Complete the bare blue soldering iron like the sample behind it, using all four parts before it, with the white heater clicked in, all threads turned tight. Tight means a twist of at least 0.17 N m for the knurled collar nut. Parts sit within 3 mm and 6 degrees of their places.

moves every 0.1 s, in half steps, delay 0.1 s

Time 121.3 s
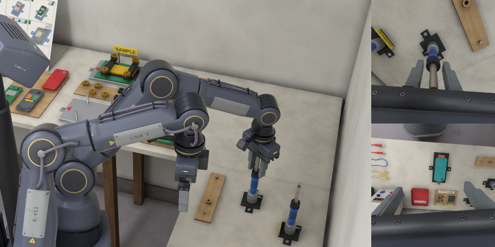C539 R510756506500600500512500599110e434714494 L565813585499600500430500571034e491728578

L498498499500390500500
L496498498500390500500
L497496497500388500500
L497496497500388500500
L498498499500388500500
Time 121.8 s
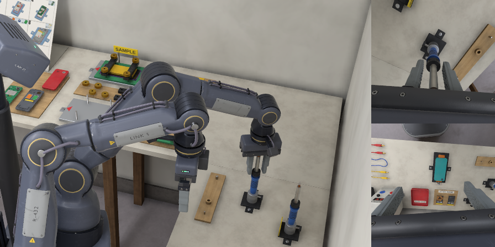C539 R510756506500600500512500599110e434714494 L565812585500600500403500475034e492726573

L498498499501396498500
L498498499501436498500
hold
hold
L498498499500500500466
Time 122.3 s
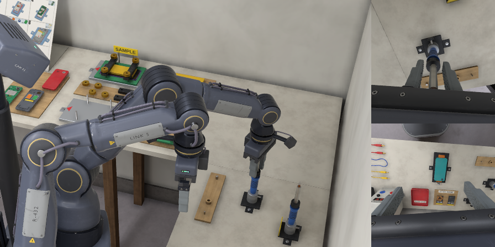C539 R510756506500600500512500599110e434714494 L565812585500600500443500418034e493726568

hold
hold
hold
hold
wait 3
L498498499500548500500
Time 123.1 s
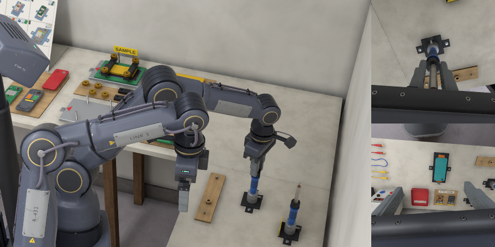C539 R510756506500600500512500599110e434714494 L565812585500600500443500418024e493726568

L498498499500594500500
L498498499500610500500
L498498499500608500500
L498498499501612498500
L498498499500612500500
